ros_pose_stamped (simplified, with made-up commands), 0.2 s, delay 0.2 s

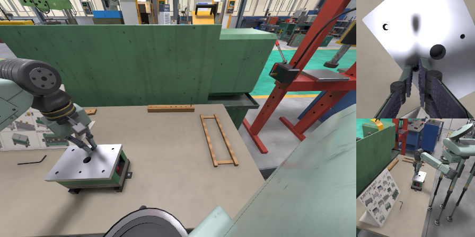R 599 68 156, 0 1 -100, -38 93 1, 9. Base. Camera 224 -48 504, 61 -42 -67, -57 -82 0
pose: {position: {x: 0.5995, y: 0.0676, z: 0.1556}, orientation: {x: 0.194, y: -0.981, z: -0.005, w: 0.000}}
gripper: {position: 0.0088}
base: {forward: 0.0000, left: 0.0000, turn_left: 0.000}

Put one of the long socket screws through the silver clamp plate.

pose: {position: {x: 0.6003, y: 0.0670, z: 0.1556}, orientation: {x: 0.133, y: -0.991, z: -0.005, w: 0.000}}
gripper: {position: 0.0062}
